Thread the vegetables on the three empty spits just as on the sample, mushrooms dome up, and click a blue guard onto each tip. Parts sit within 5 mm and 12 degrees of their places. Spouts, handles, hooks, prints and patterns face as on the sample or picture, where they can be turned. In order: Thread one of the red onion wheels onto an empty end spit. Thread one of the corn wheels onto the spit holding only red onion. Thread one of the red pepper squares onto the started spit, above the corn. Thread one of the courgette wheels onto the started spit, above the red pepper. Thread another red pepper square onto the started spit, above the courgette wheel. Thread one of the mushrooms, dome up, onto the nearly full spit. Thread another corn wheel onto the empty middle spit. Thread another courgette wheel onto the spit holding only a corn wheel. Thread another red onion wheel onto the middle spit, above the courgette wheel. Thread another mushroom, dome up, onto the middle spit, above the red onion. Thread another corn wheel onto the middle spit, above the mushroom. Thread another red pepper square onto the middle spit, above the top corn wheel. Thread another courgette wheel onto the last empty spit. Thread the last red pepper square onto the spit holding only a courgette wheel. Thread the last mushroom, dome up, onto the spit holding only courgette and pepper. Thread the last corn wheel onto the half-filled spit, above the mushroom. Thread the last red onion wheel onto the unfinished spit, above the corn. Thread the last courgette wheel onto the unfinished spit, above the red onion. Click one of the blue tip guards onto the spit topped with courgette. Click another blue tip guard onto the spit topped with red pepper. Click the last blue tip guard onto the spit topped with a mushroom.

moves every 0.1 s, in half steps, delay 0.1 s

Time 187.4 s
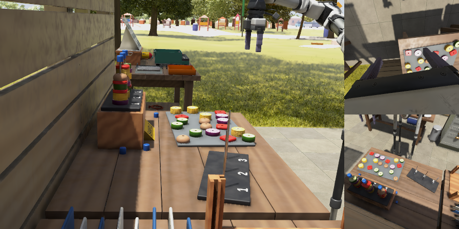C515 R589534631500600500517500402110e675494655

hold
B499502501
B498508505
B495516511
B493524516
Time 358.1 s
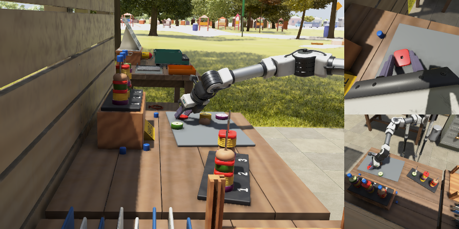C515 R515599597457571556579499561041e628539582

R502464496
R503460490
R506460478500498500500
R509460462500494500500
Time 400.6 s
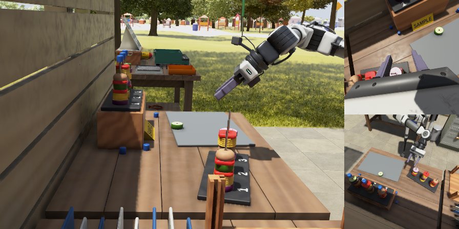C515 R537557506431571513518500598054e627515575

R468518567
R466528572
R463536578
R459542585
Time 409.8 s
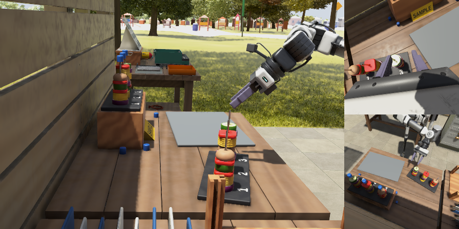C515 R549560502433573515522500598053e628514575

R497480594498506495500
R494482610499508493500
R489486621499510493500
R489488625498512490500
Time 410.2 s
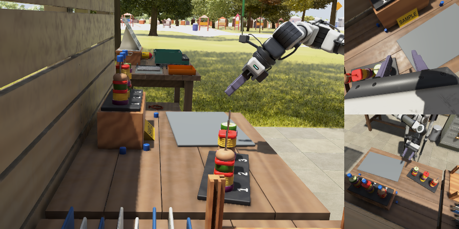C515 R548556524437576518527500596053e638514587

R487492629496512489500
R487494629497512492500
R486496631497514492500
R487494629498514490500
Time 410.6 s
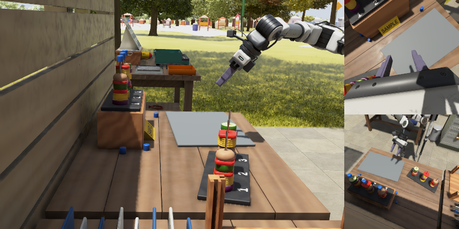C515 R545555552445581521536500593053e648516596

R487494629496512489500
R487494629495512491500
R486494631496512494500
R487494629496512494500
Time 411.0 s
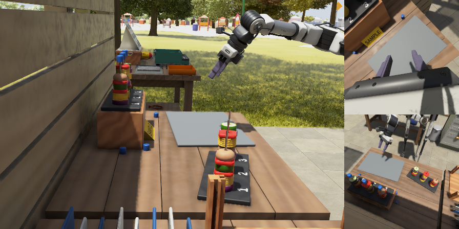C515 R542553580452585523544500590053e653518600

R487496629497510492500
R488496627499510493500
R488494623498508495500
R489494616497506496500
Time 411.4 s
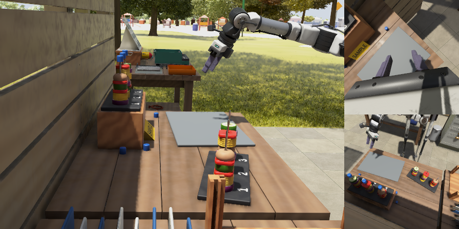C515 R539552607459588524550500587053e652519600

R490496595499504497500
R492498567
R494498539502502501500
R497498521
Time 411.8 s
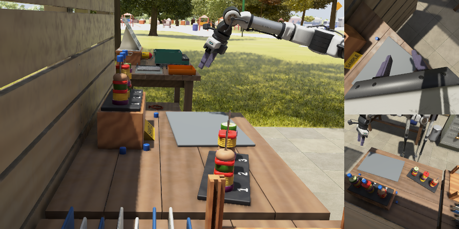C515 R537552623460589524552500586053e648520598

R498498508
hold
hold
R500500500 E498500
E481500
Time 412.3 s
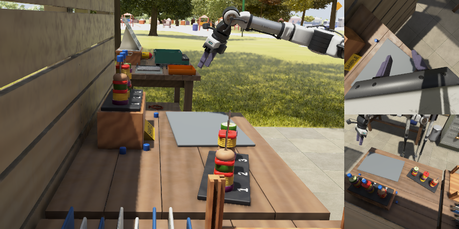C515 R537551624460588525552500585053e648520598

E452500
E420500
E401500
E401500
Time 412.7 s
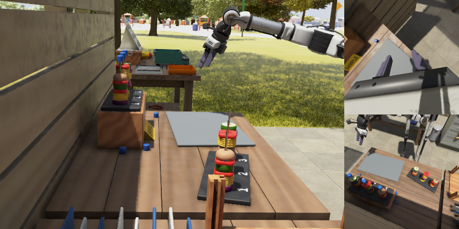C515 R537551624460588525552500585053e648520598

E423500
hold
hold
hold
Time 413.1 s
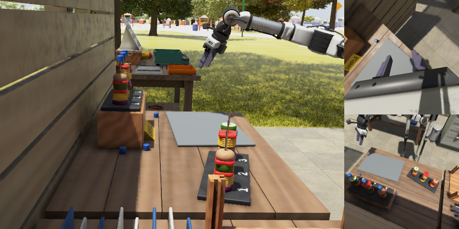C515 R537551624460588525552500585053e648520598

hold
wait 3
B503500500
B512500500
B526501500
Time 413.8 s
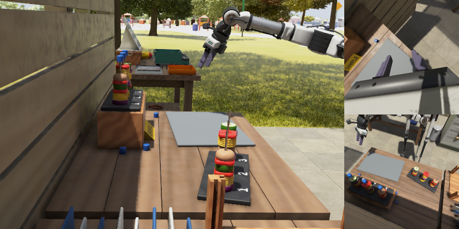C515 R536551624460588525552500585053e646520597

B540501500
B552501500
B559501500
R498502500 B561501500
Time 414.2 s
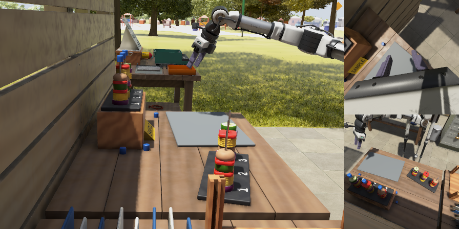C515 R520551617460588525552500585053e627520590

B560501500
B555501500
B547501500
B535501500
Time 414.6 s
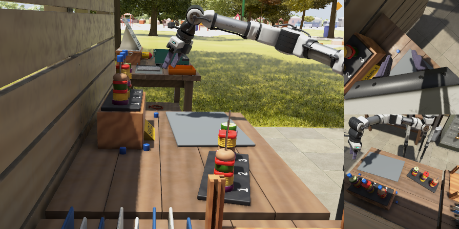C515 R496552608460588525552499585053e605520581

B521501500
hold
hold
hold
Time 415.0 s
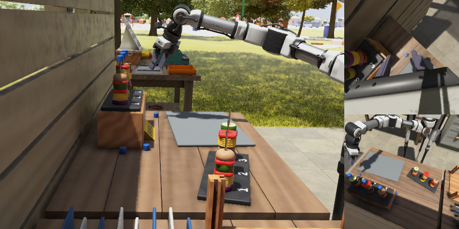C515 R489552605460588525552499585053e600520579

hold
hold
hold
hold
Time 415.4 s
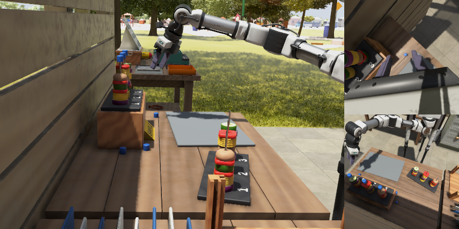C515 R489551605460588525552500585053e600520579

R500510500
R500526500
R500550502
R500572502498500500487
R500596502
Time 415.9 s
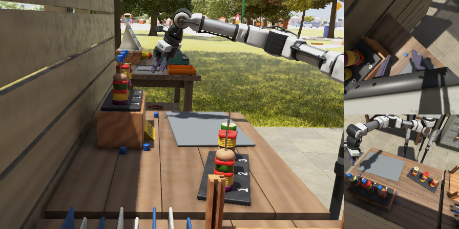C515 R489559605460588525552500585053e601525581

R502614502
R502618502
R500610502
R500586500
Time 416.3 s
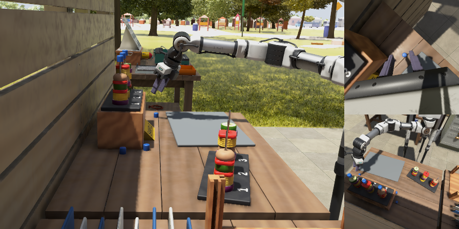C515 R489583606460589524552500585040e603537584

R500564500
R500538500
R500520500
R500506500
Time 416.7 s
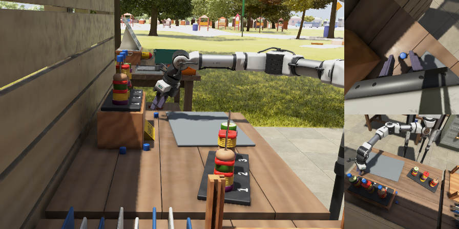C515 R489595606460588524552500585040e603541584

hold
hold
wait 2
R500504502
R500510502
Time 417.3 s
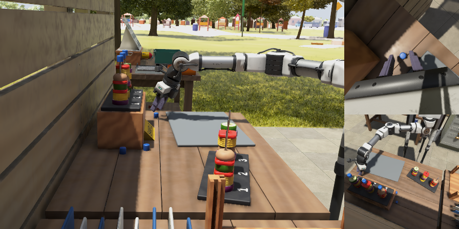C515 R489595606460588524552500585040e603542584

R500512502
R500512502
R500510502
R500510500
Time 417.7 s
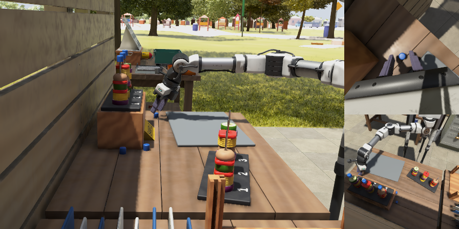C515 R489598606460588524552500585040e603543584

R500512500
R500512500
R500512500
R500510500
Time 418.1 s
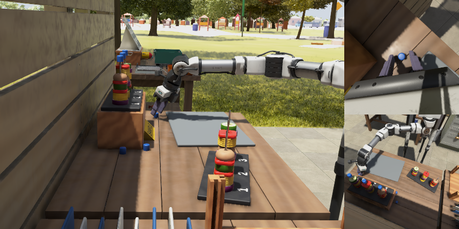C515 R489600607460588524552500585040e603544584

R500508500
hold
hold
R500500498500500500460
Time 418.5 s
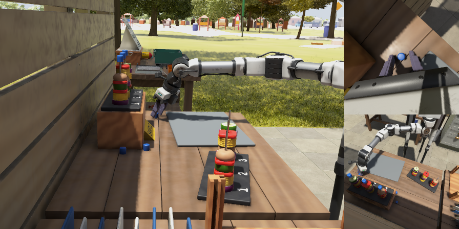C515 R489601607460588524552500585040e603544584

hold
R500500500
hold
hold
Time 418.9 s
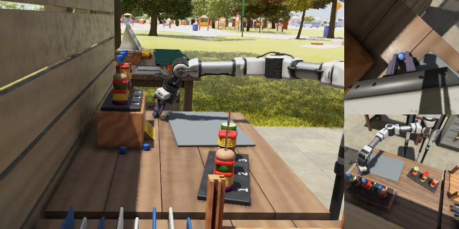C515 R489601606460588524552500585019e603544584

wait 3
R500488500
R502474500
R503466494
R509466485
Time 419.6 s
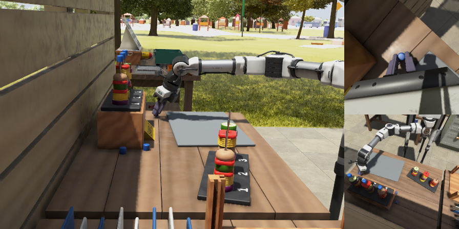C515 R490598606460588524552500585019e604542584

R521466462500498500500
R534464437500496500500
R546460413500494500500
R555458396500494500500
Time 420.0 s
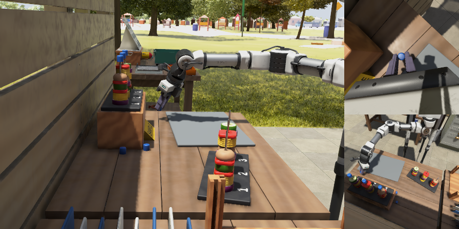C515 R495590596459588524551500586019e611537588

R560460386500492498500
R560462384500492498500
R560462384498490498500
R560462386498490498500
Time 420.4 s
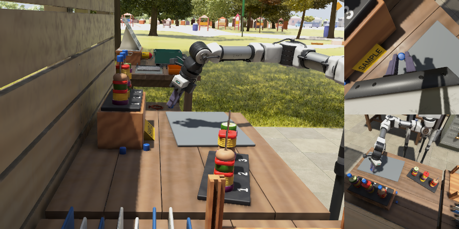C515 R507582573458588522546500589019e618530591

R562462384500490498500
R562464384500490500500
R560464384498490500500
R560464384498490498500e485478489
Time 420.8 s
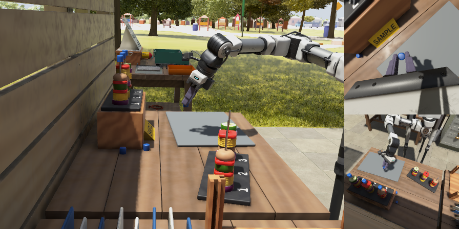C515 R521574548456588519539500592019e620523590

R561464382500490498500
R562464384500490498500
R560464384500490498500
R559466382498492500500
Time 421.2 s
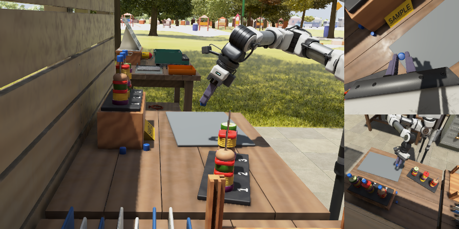C515 R534566524456588516532500595019e614517586

R559466382498492500500
R558468388500494498500
R549476405500496498500
R539484424500496500500
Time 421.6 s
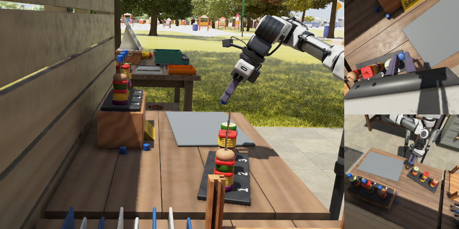C515 R546559500455588513528500596019e603508577

R526494451
R514502473
R505508489
R502508496
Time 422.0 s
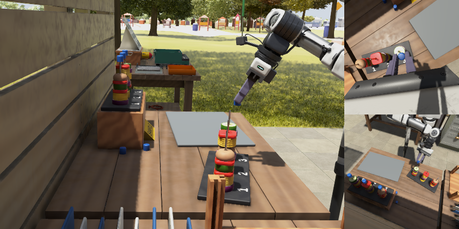C515 R551558491455588513527500596019e599506572

hold
hold
hold
R490502499e492512501
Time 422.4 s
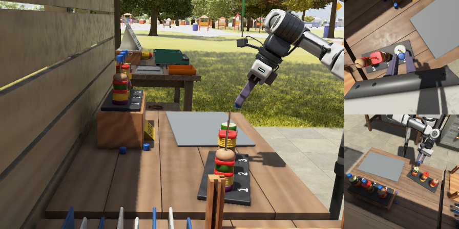C515 R551559491455588513526500596019e599506572

R480502498e484522499
R478502496e477528494
R482502498e482526496
R486504497e488516497
